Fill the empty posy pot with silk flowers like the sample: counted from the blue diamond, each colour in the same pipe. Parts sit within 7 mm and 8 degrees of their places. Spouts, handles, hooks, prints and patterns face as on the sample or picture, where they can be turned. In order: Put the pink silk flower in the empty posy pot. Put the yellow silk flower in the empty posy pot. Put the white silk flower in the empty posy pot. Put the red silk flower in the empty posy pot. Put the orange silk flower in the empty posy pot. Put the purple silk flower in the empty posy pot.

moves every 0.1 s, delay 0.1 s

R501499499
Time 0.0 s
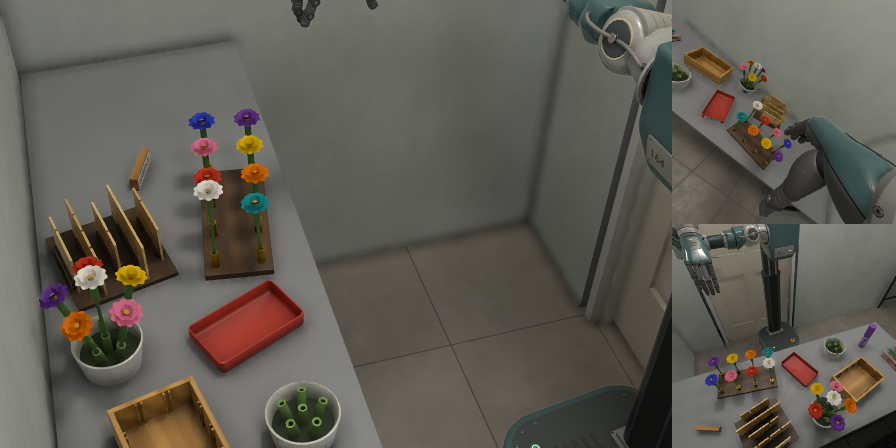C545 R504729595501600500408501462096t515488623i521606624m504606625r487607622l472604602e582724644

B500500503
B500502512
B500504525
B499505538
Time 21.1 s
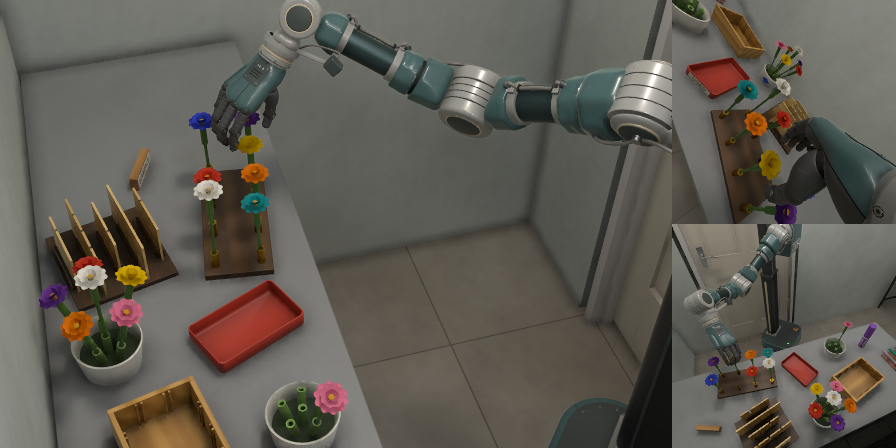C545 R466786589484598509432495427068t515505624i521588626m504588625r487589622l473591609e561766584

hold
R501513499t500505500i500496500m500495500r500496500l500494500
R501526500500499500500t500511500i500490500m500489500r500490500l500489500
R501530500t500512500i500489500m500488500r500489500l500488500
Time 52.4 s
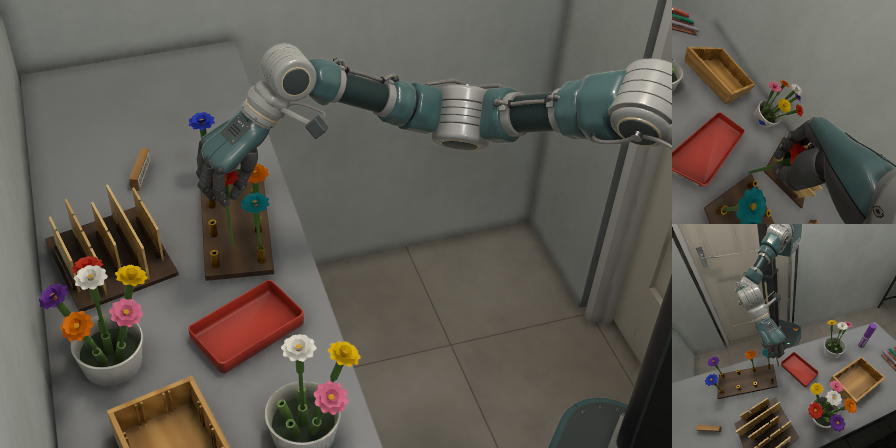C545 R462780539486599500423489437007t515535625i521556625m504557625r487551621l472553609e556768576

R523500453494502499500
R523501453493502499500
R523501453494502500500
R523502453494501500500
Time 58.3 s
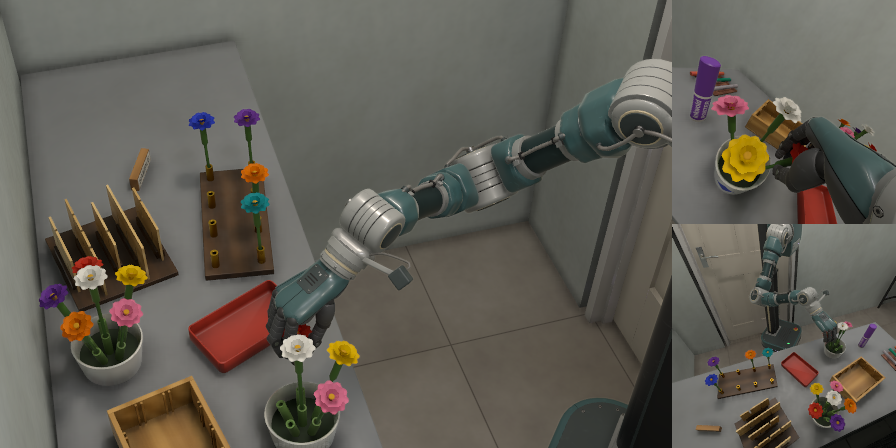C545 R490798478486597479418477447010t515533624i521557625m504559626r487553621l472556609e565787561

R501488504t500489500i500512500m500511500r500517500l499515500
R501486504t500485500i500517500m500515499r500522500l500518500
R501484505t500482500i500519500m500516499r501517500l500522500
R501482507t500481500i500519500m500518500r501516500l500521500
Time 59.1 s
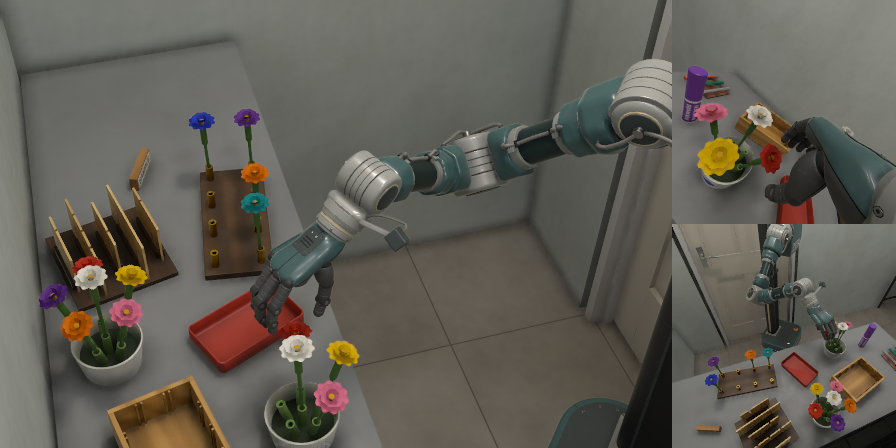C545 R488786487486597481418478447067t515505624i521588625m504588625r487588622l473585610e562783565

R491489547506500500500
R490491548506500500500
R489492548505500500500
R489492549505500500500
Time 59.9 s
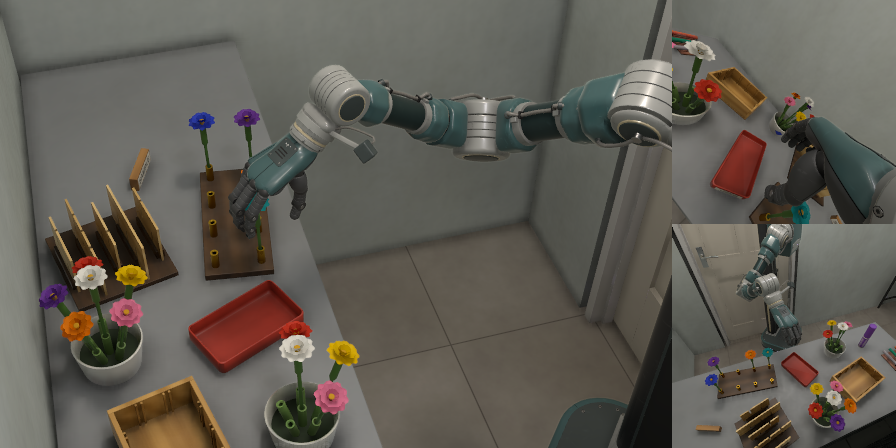C545 R478779530486599496419487443068t515505624i521589625m504588625r487589622l473587610e565776578

R489496548506500500500
R489497548505500500500
R489501549506500500500
R489505548506500500500e500489510
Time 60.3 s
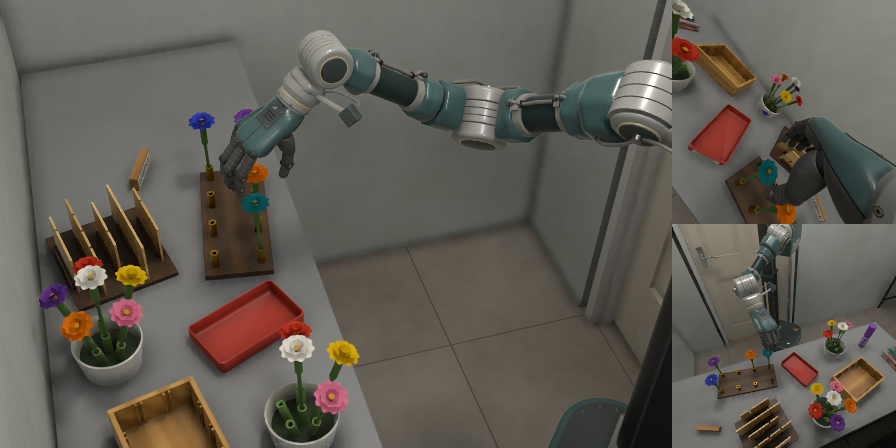C545 R473778551487599504419491442068t515505624i521589625m504588625r487589622l473587610e566773582

R491510541505500500500
R493515533504501501500
R496518521503501501500
R499517510502500500500
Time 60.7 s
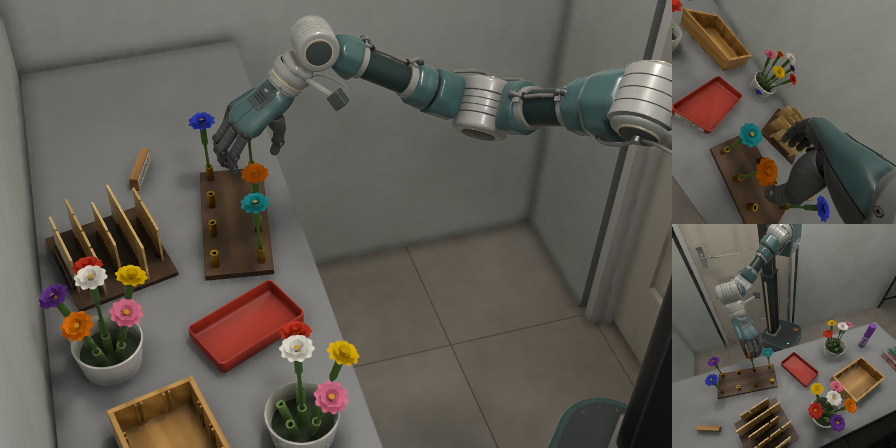C545 R469783569486599510419495442068t515505624i521589625m504588625r487589622l473587610e567770585

R500510502
hold
hold
hold
hold
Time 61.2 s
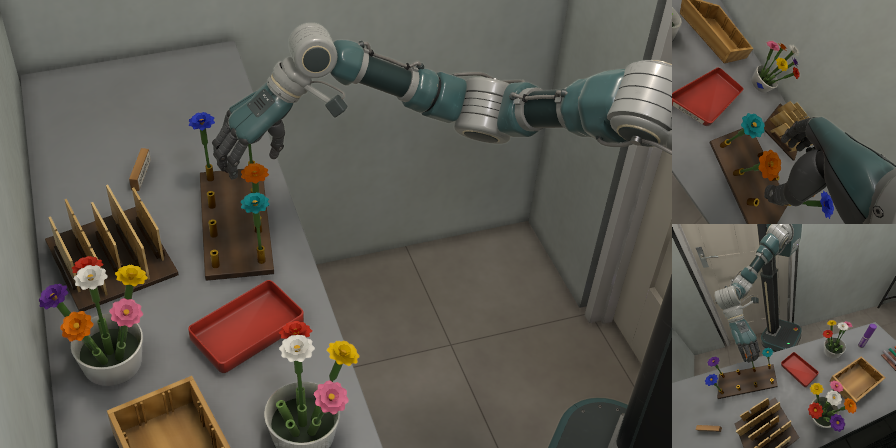C545 R468787570487598512419496442068t515505624i521589625m504588625r487589622l473587610e568771585

hold
R501499498
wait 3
R502513500t500506500i500493500m500494500r500494500l499498499
R502526500t500512500i500488500m500489500r500489500l499492499
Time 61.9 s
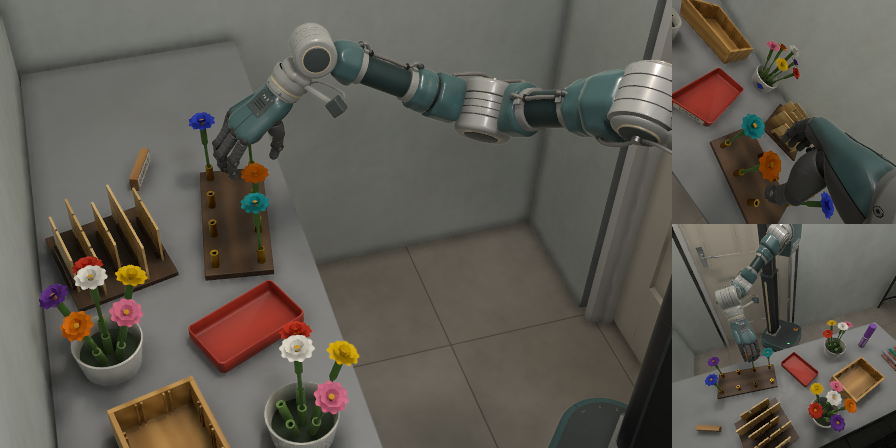C545 R468787570487598512419496442068t515505624i521589625m504588625r487589622l473587610e568771585

R502529500t500513500i500487500m500488500r500488500
R501524500500501501500t500511500i500488500m500488500r500488500l500490500
R501518500t500510500i500488500m500488500r500488500l500488500
R501512499t500509500i500489500m500488500r500488500l500487500
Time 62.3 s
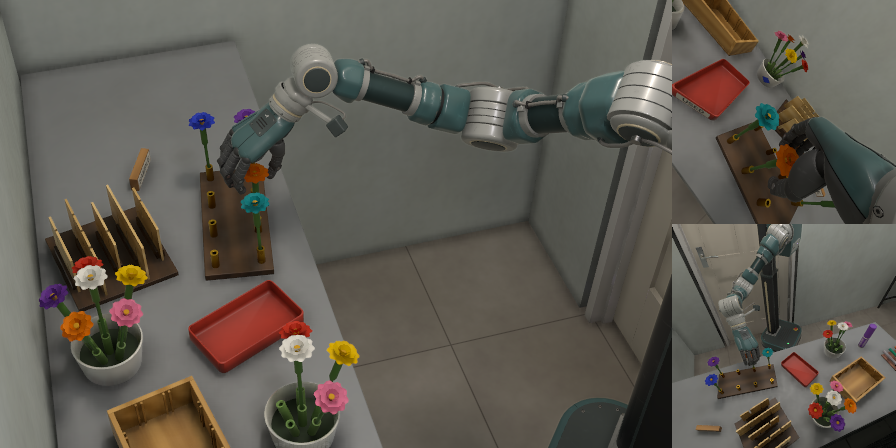C545 R469798570486598512419496442043t515518624i521575625m504576625r487577622l472578609e571776584

R501507499t500510500i500489500m500487500r500488500l500489500
R501504500t500510500i500490500m500492500r500489500l500495500
Rt500510500i500495500m500494500r500495500l500495500
Rt500504500i500496500m500496500r500496500l500496500
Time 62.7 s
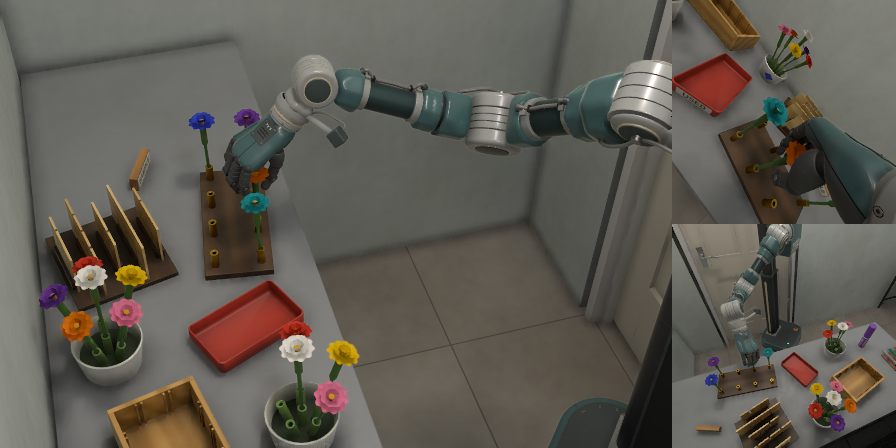C545 R469802570486598512418495442017t515529625i521561625m504561626r487562622l472564609e572777584

Rt500500499i500499500m500499500r500498500l500495500
Rt500502499i500496499m500499499r500494500l500494500
Rt501508497i499495498m500499498
Rt501509497
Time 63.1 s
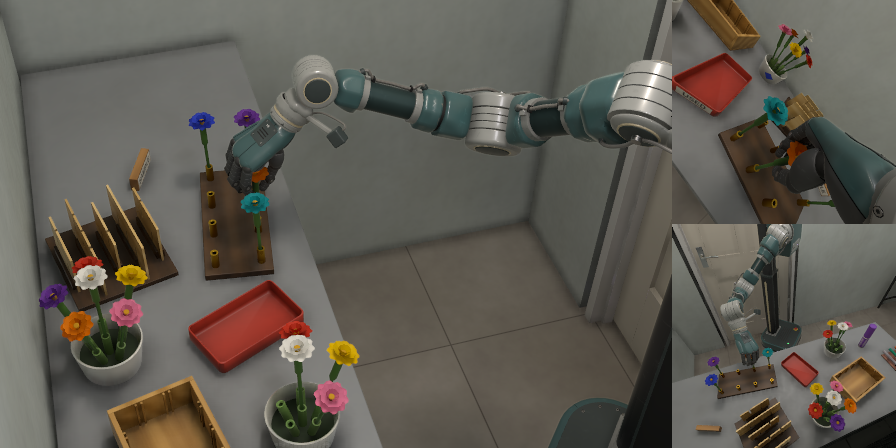C545 R469802570486598512418495442011t515532624i521558625m504558625r487557622l472559609e572777584

R501498499t501508498m500498500l500498500
R501494499t501504499m500499500
R501490499t501502500i500498500m500500501
R502484499t501501500
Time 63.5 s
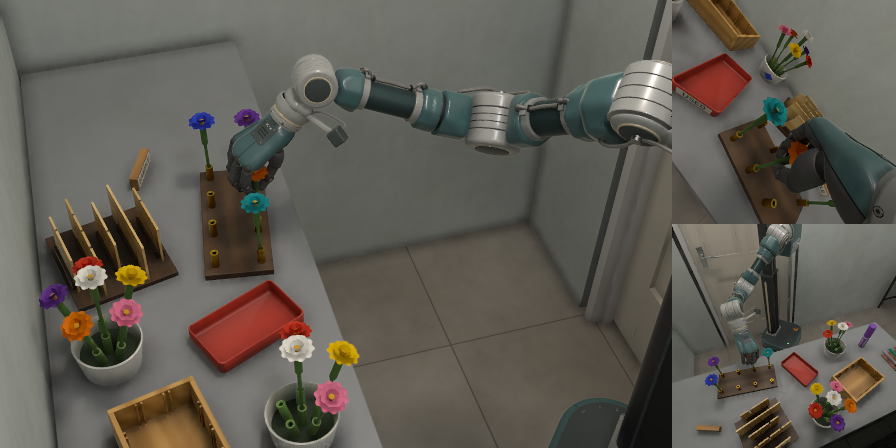C545 R469801570486598512418495442007t515535623i521557625m504556624r487554622l472555609e572777584

R502479499i500499500
R501475499i500498500r500499500l501499500
R501473499t500502500
R501475499
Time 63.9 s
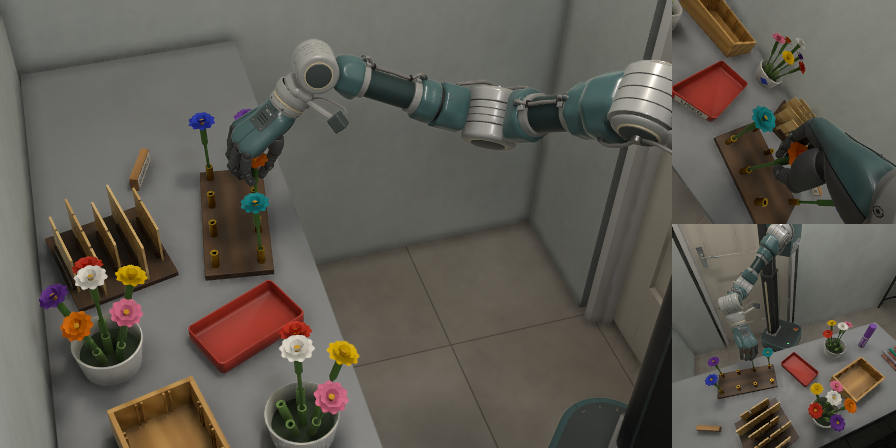C545 R469793570486598512418495442008t515534624i521557625m504557625r487553622l472555609e570774585

R501480499r500499500
R501488499
hold
hold
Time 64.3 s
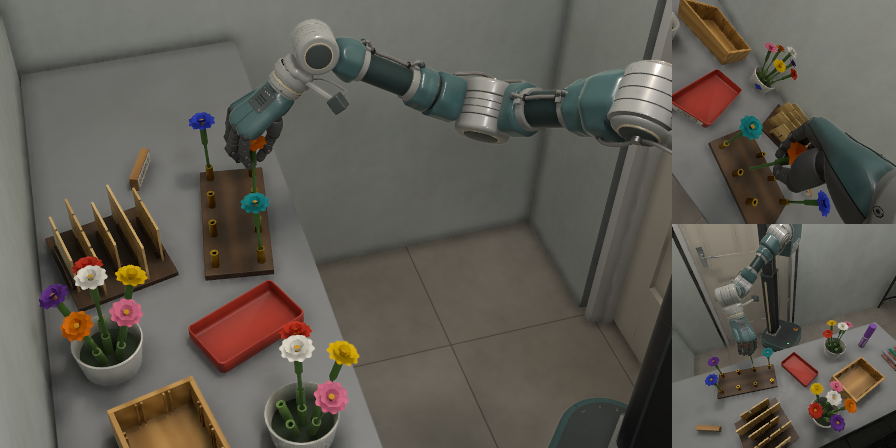C545 R469784570486598512418495442008t515534624i521557626m504557625r487552622l473554609e568771585

Rt500502500
R501497499
R501487499
R501474498
R501460495
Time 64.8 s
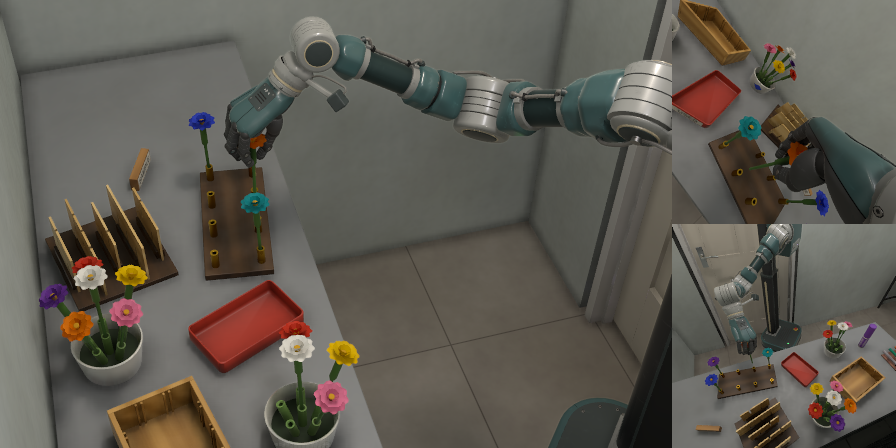C545 R469782570486598512418495443008t515534624i521557626m504557625r487552622l473554609e567770586

R501452491501500499500
R502449482502500499500
R502452472503501498500e478469497
R502462461504501498500
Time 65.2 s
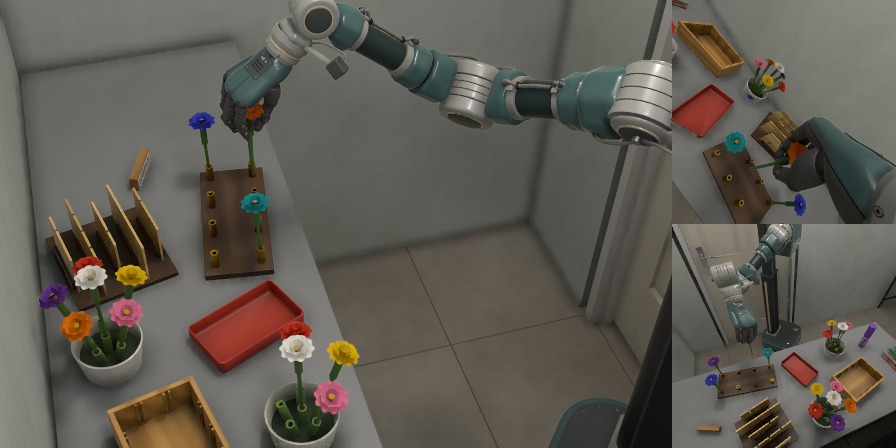C545 R469763566487598513418497442008t515534624i521557626m504557625r487552622l473554609e560762585

R503475452504501498500
R503489446503501498500
R503499444503502498500
R503507444503502498500
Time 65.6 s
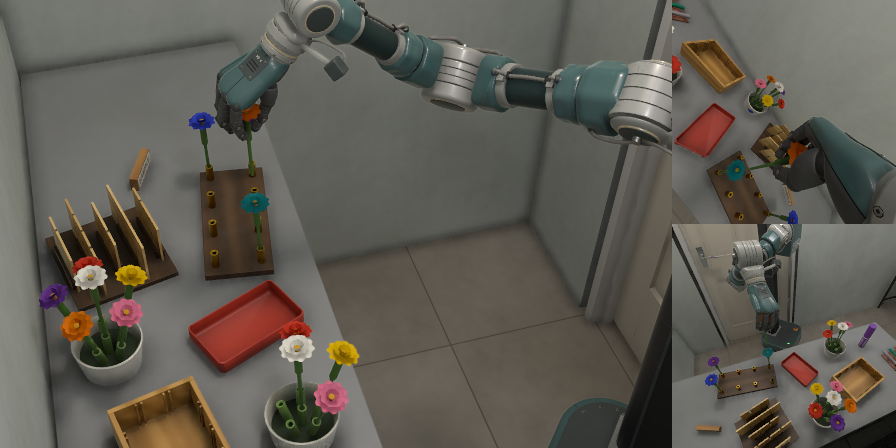C545 R470752547490598519417503444008t514534624i521557626m504557625r487552622l473554609e552751582

R503512445503501498500
R503516446503501498500
R504517446503501498500
R504516446503501498500
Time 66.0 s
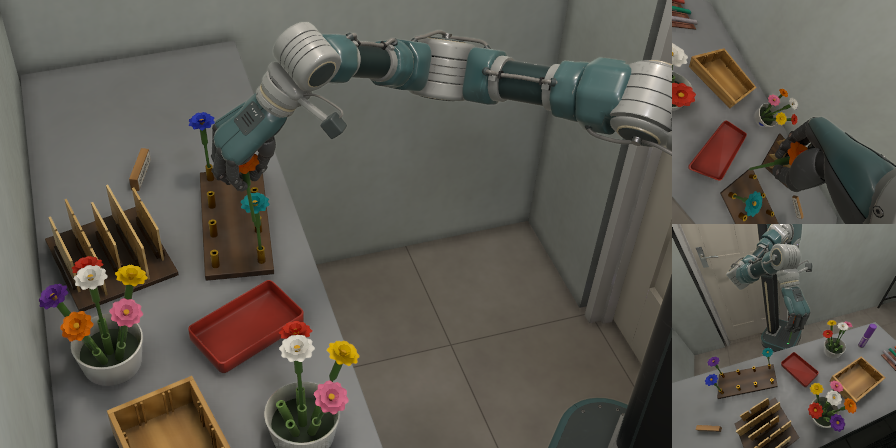C545 R470757523494597524416508446008t515534624i521557626m504557625r487552622l473554609e545743577

R503516446503501498500
R503516446502501499500
R504516446502501499500
R504516446502501498500e485457453
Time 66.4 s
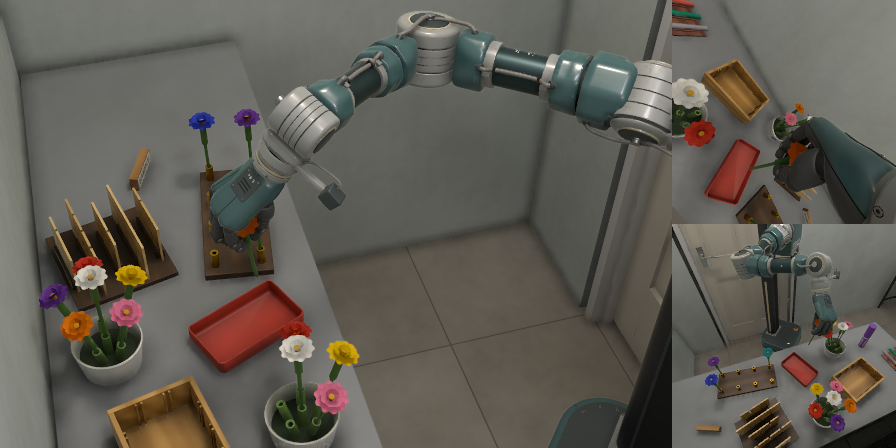C545 R471765500497595530415514448008t515534624i521557626m504557625r487552622l473554609e538725567

R504517446502501498500e488465447
R504519445503501498500e492469439
R504518447503501498500e497471434
R505519452502501499500e501479435
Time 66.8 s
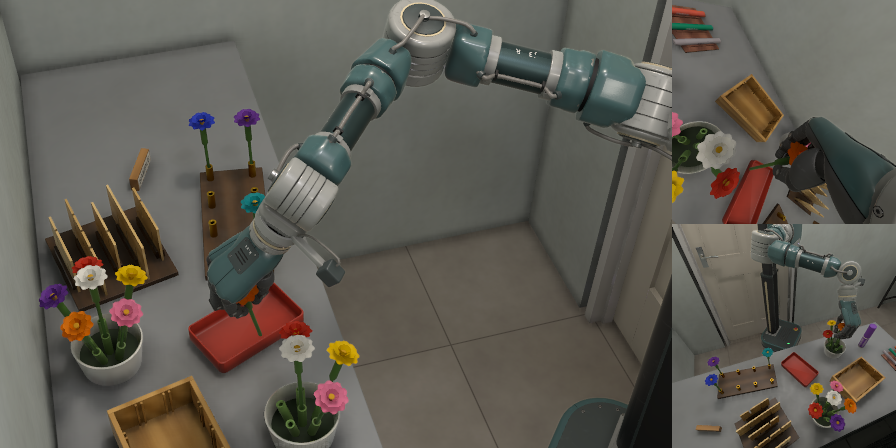C545 R472773477501594535415519451008t514534624i521557626m504557625r487552622l473554609e533708544

R505519459502501499500e504491442
R505518471e504499456
R504515483500500500500e504501471
R503508494
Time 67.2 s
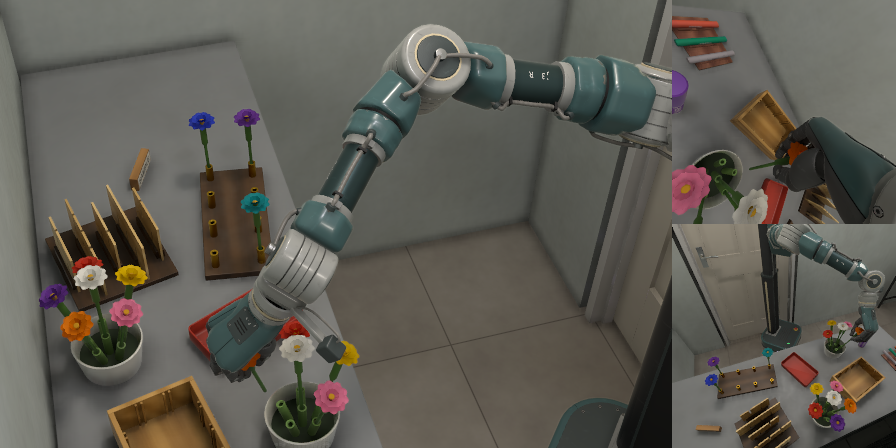C545 R474781458504592538415523453008t514534624i521557626m504557625r487552622l473554609e534702519

hold
hold
hold
hold
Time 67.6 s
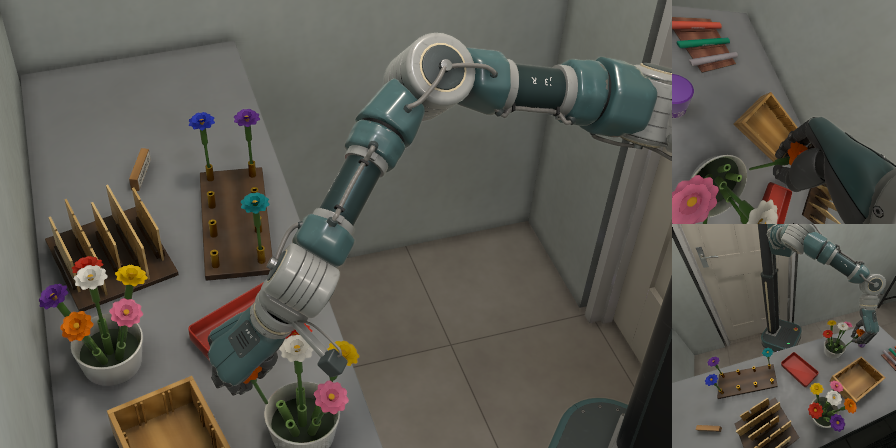C545 R474783457504592538415523453008t514534624i521557626m504557625r487552622l473554609e535702517

hold
hold
R502498502
hold
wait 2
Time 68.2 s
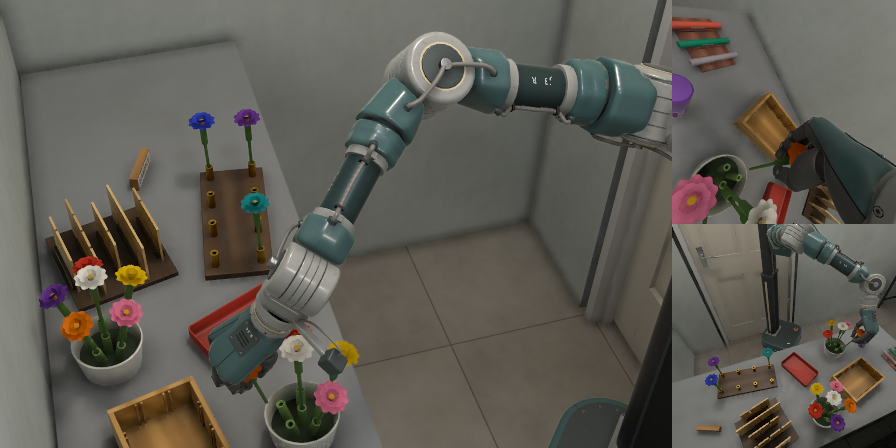C545 R474783457504592538415523453008t514534624i521557626m504557625r487552622l473554609e535702517

R508500496
R515501491
R519501488500501500500
R520502488
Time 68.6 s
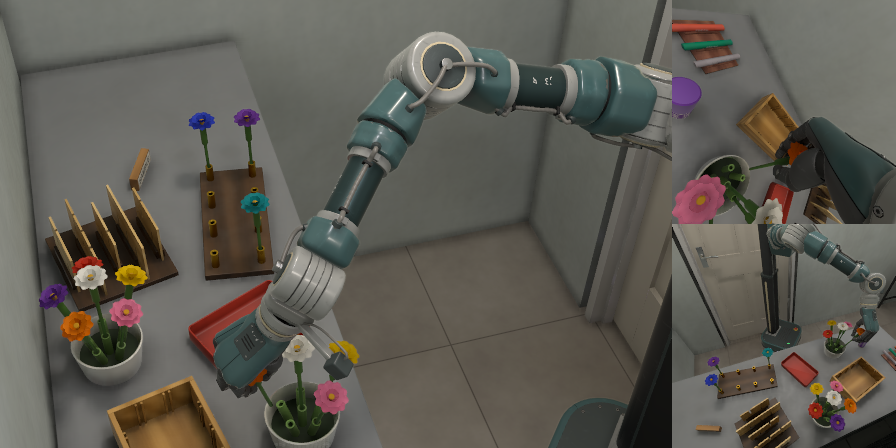C545 R477784455504592538415523453008t514534624i521557626m504557625r487552622l473554609e535701516

R517504490499500499500
R512505494
R506505499
R501506502
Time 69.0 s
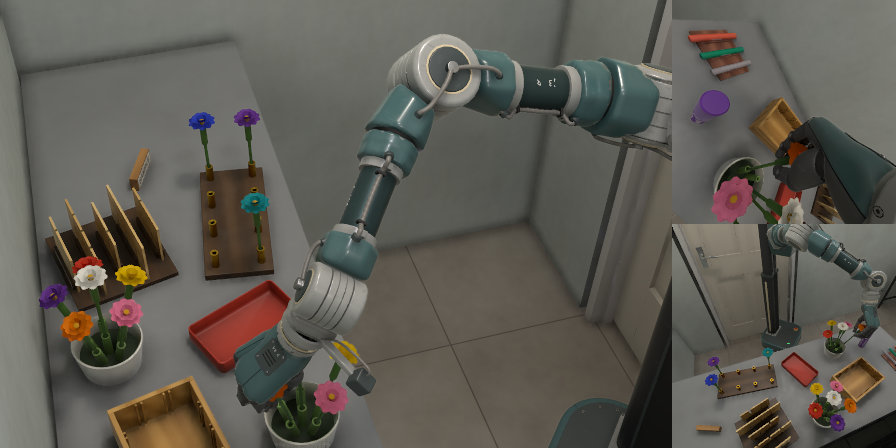C545 R483785451505593537415523453008t514534624i521557626m504557625r487552622l473554609e536701513

R499506504
R499505504
R500505504
R500505503
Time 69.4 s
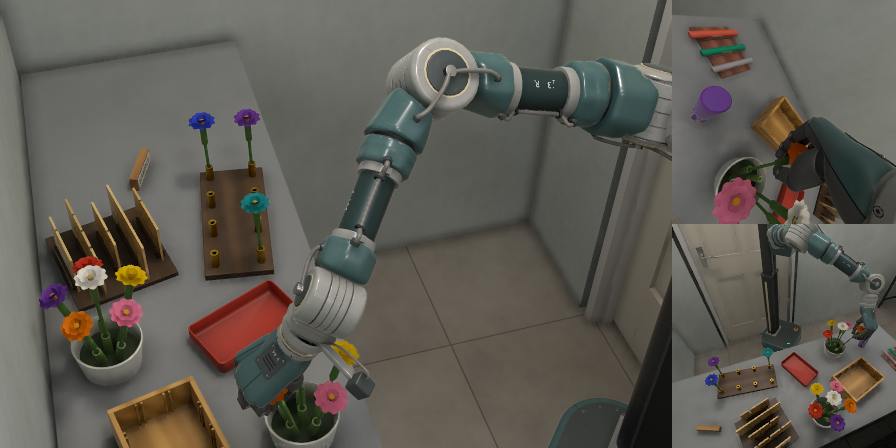C545 R483788452505593537415523453008t514534624i521557626m504557625r487552622l473554609e535702513

R499505503
R499504503
R502504503
R504504502
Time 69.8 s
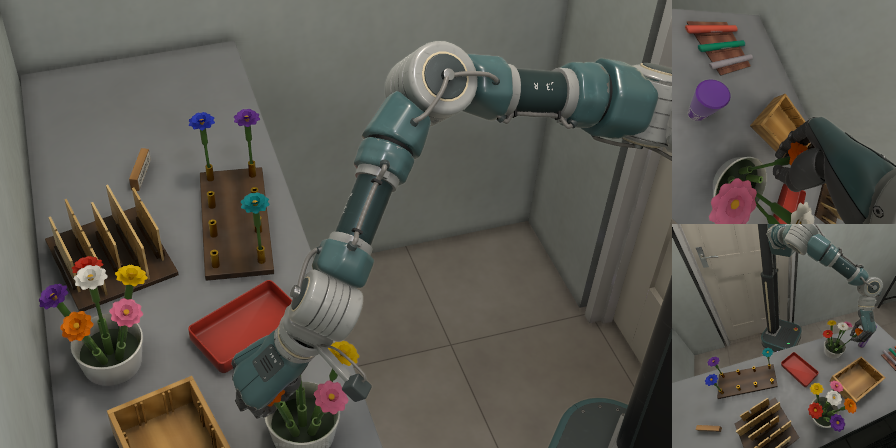C545 R482791453505593537415523453008t514534624i521557625m504557625r487552622l473554609e535703514

R504503501
hold
hold
hold
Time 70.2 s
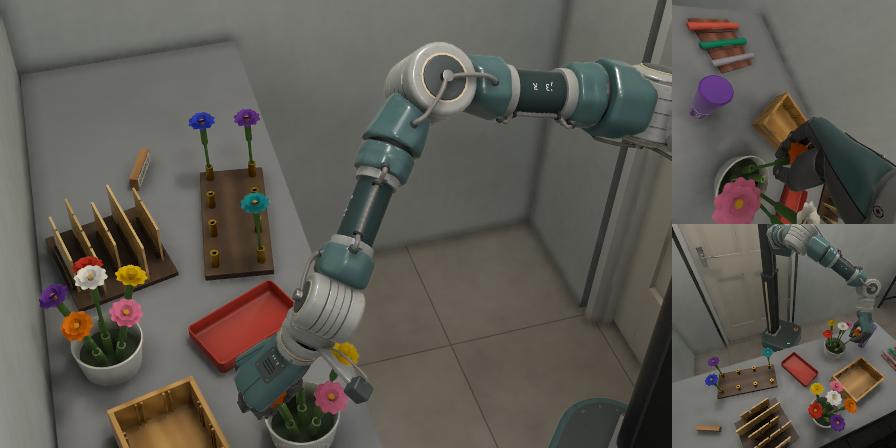C545 R482792453505593537415523453008t514534624i521557625m504557625r487552622l473554609e535703514

R502503501500501501500
R504507502
R504511503
R503512504
R503510504
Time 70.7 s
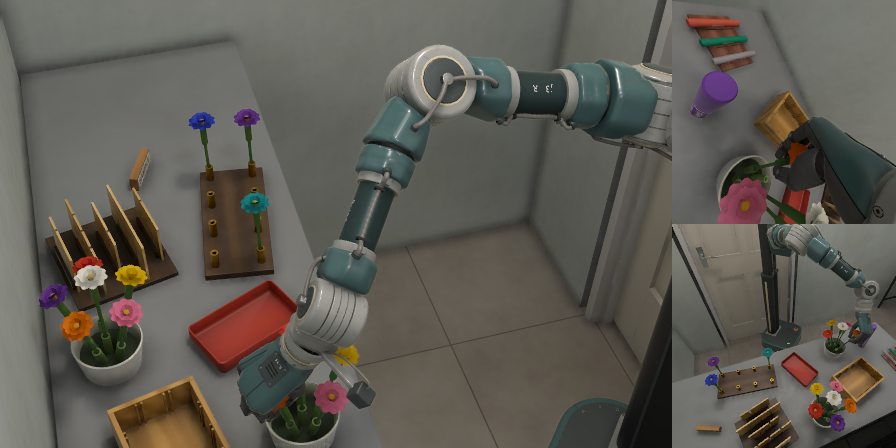C545 R483795454504593537414523454008t514534624i521557625m504557625r487552622l473554609e535704513

R503506503t501501499
R503503502
hold
Rt501503500i500498499m500499500r500499500l500499500
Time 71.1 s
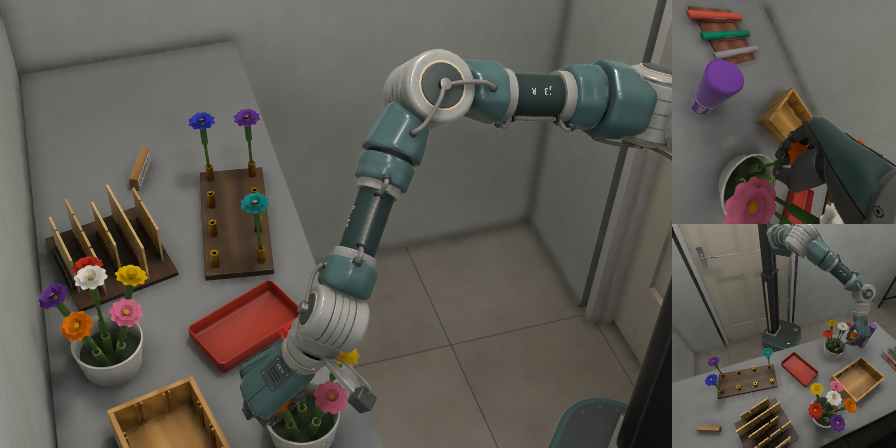C545 R484799455504593537414523454008t515533624i521556625m504557625r487552622l473554609e535705513

hold
Rt500502500i500499500
Rt500500499r500501500
R501498500t500499499i500501500m500501500l500501500
R501497500t500498500m500502500r500502500l500503500
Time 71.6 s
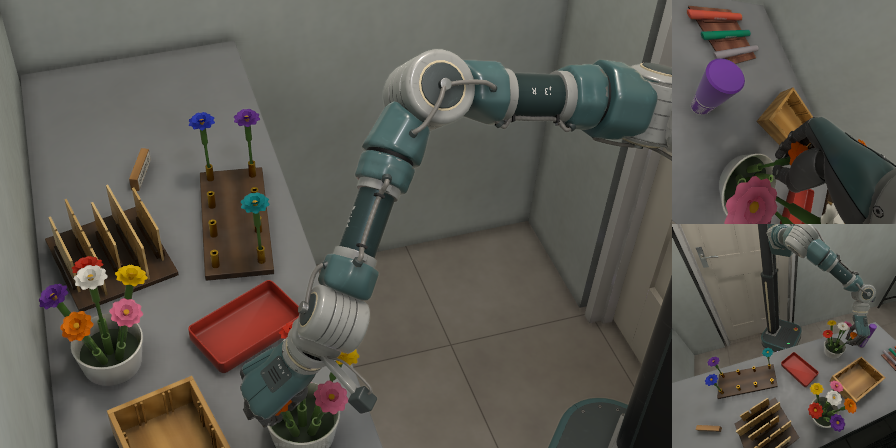C545 R484799455504593537414523454008t515533624i521556626m504556625r487552622l473553609e535705513

R501496500t500498500i500503500m500504500r500503500l500504500
R501494499t500497500i500503500m500504500r500504500l500504500
R501491499t500494500i500508500m500508500r500508500l500507500
R501488498t500489500i500513500m500512500r500517500l500515500
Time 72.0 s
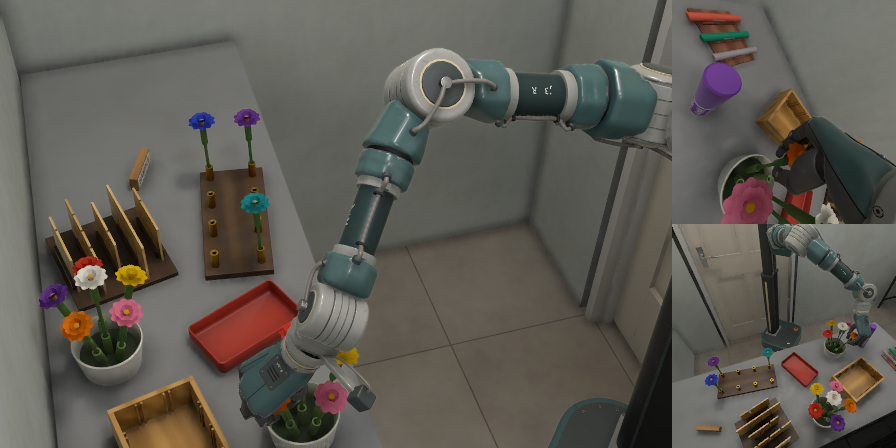C545 R483797454504593537414522454014t515531624i521559625m504560625r487555622l473557609e535705513

R500486497t500485500i500517500m500516500r500521500l500516501
R499483496t500482500i500518500m500517500r500522500l500521500
R498480496t500482500i500518500m500518500r501515500l500519500
R498474495t500489500r500513500l501513499
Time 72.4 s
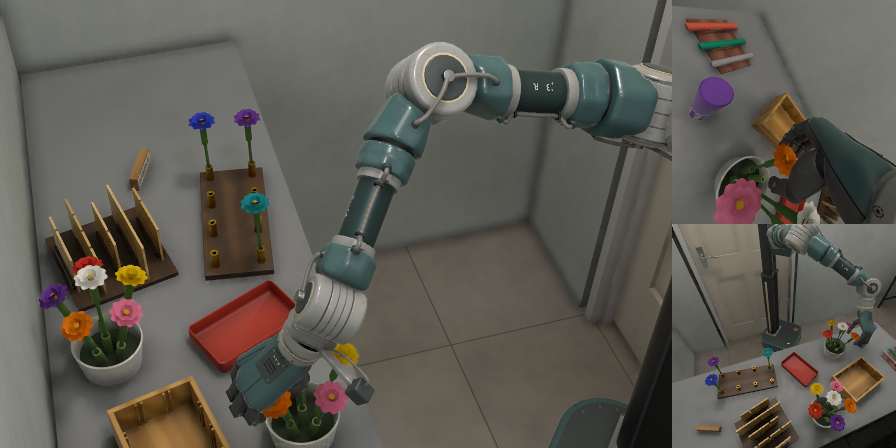C545 R482791453504593537414522454050t515514624i521579625m504579625r487579622l473579610e535703513

R497468495499500501500
R495460501499502501500l500503499
R492458512499505502500
R492471531498506502500
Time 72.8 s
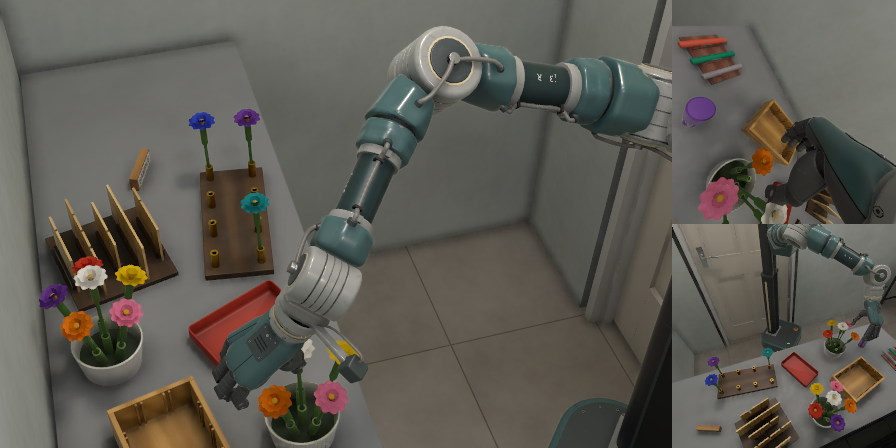C545 R480776452504593536413521456068t515505624i521588625m504588625r487588622l473589609e536698515

R493488548498506502500
R494498556498506503500
R495502556499506503500
R496503555499506502500
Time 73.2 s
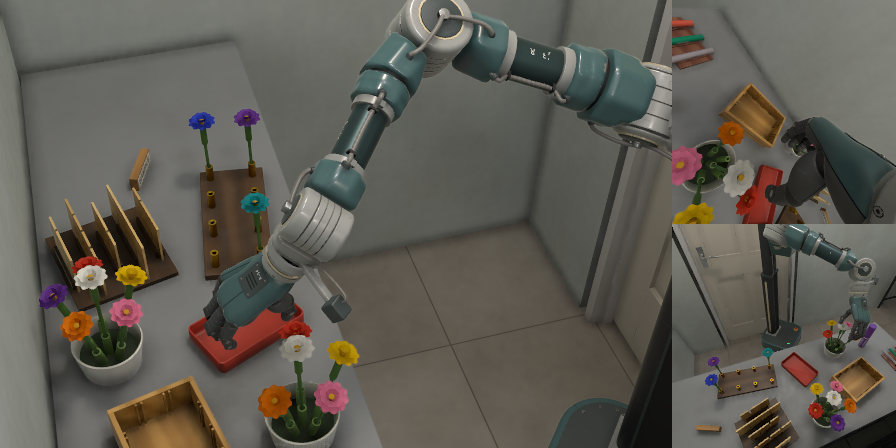C545 R476772472504595532408516463068t515505624i521588625m504588625r487589622l473590609e535696533

R496503555499506502500
R496503551499505502500
R496503546499505502500e504549546
R497502542499504502500
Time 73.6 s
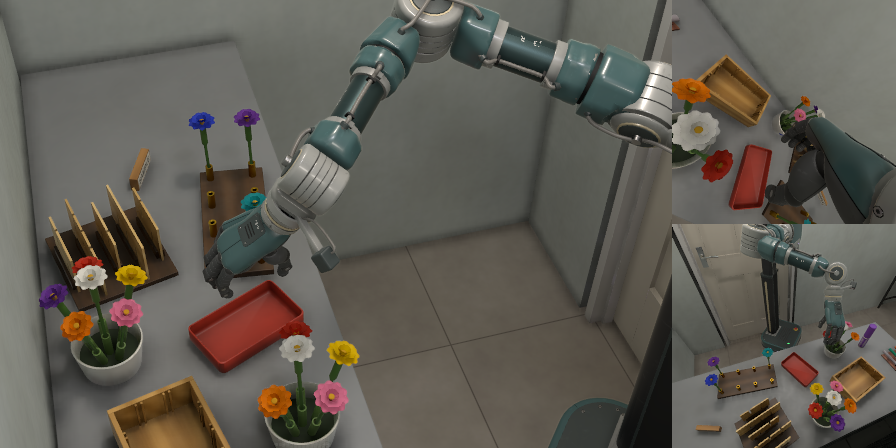C545 R474773494503595530405512470068t515505624i521588625m504588625r487589622l473590609e536706556

R498503540499504501500e510584529
R498504539500504501500e513572515
R497503547501505502500e518556515
R497502551499505502500e521546515
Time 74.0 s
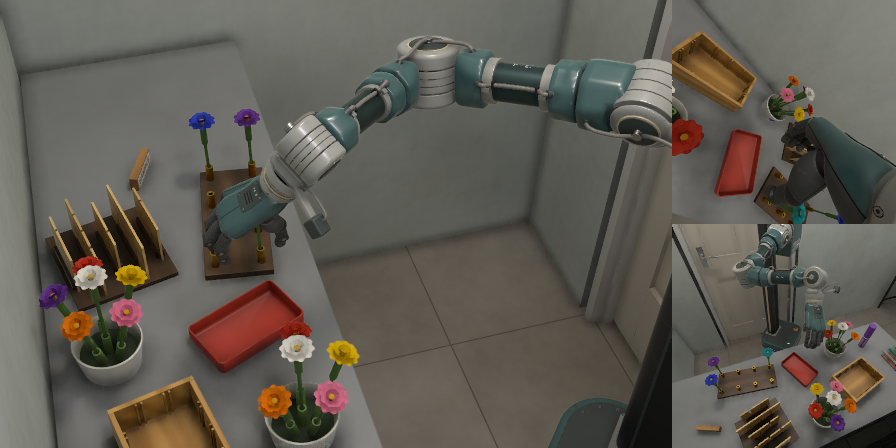C545 R472775511503596528403510476068t515505624i521588625m504588625r487589622l473590609e540739570

R496503557499506502500
R495503558499506503500
R495503556499506503500
R495503555499506502500
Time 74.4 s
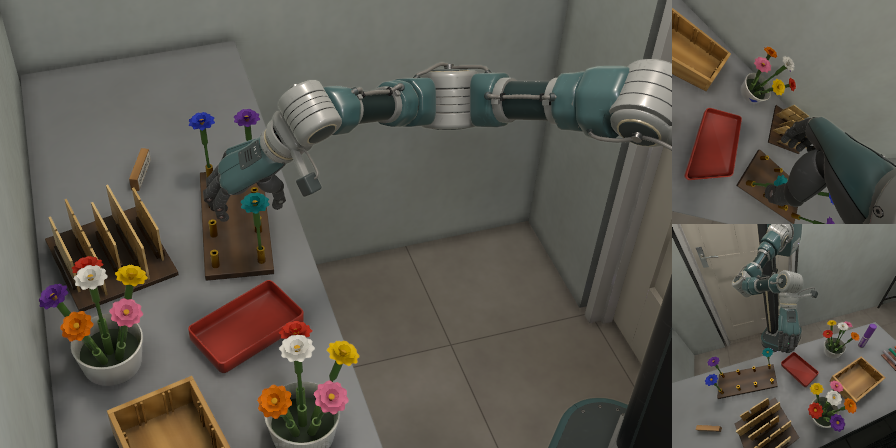C545 R470777534502597525401506484068t515505624i521588625m504588625r487589622l473590609e550757576

R495503555499506502500e516512512
R495503555499506502500e515509512
R495503555499505503500e514508510
R496504554499505503500
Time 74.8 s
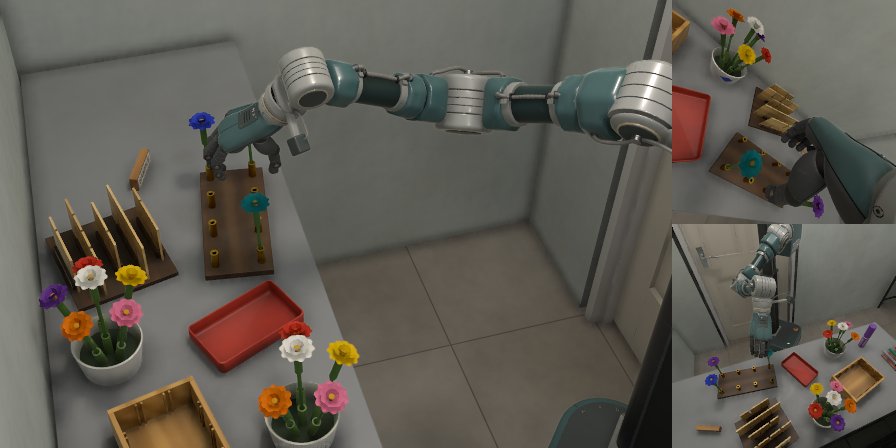C545 R467778558501598522400503493068t515505624i521588625m504588625r487589622l473590609e558764581

R496503554499506503500
R495503554499506502500
R495504554499506502500
R495503553499506503500
